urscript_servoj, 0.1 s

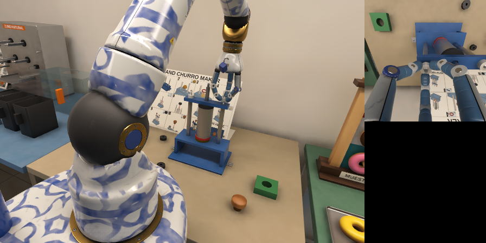R joints 16 30 12 88 -6 63 -62, 555 -65 268, -1 0 -100, 51 86 0, 17, tips 0 -15 146, 15 9 146, -15 9 146. Torso joints 579. Base. Camera -162 -204 511, 83 34 -44, 40 -91 5
servoj([0.2756, 0.5173, 0.2008, 1.5355, -0.1077, 1.1065, -1.0897])
rq_move(225)
set_thumb([0.000, -0.015, 0.146])
set_index([0.015, 0.009, 0.146])
set_middle([-0.015, 0.009, 0.146])
set_torso([0.579])
set_base([0.000, 0.000, 0.0000])

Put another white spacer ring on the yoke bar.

servoj([0.2751, 0.5227, 0.2000, 1.5422, -0.1090, 1.0940, -1.0887])
rq_move(251)
set_thumb([0.000, -0.008, 0.144])
set_index([0.006, 0.003, 0.142])
set_middle([-0.007, 0.005, 0.143])
